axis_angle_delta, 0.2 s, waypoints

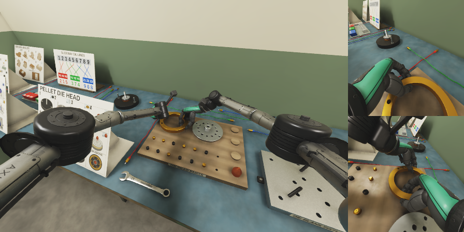R 608 -105 40, -31 32 -90, 72 70 0, 15, tips 15 31 124, 24 61 126, 7 61 125, -10 40 65, -21 39 58. L 706 0 41, 39 -37 -84, -71 -71 -2, 20, tips 15 -26 125, 24 -57 126, 7 -64 125, -10 -40 66, -22 -39 59. Base. Head -5 36. Camera 107 -6 518, 77 -7 -63, -8 -100 0

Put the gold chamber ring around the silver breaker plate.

right position: 0.0 -0.1 -0.1; rotation: -0.33 0.92 0.23 0.2; gripper: 0.0; thumb: 0.6 4.3 -2.3; index: -0.4 -2.4 -1.0; middle: -0.2 -2.0 -1.0; ring: 0.0 0.0 -0.3; little: 0.1 0.1 -0.2
left position: -0.3 -0.3 -0.7; rotation: -0.32 0.93 -0.18 0.8; gripper: 1.7; thumb: 0.0 -0.1 0.0; index: 0.0 0.0 -0.1; middle: -0.1 0.5 0.0; ring: 0.0 -0.1 -0.1; little: 0.0 0.0 0.0
base: 0.0 0.0 0.0
head: 0.2 0.0
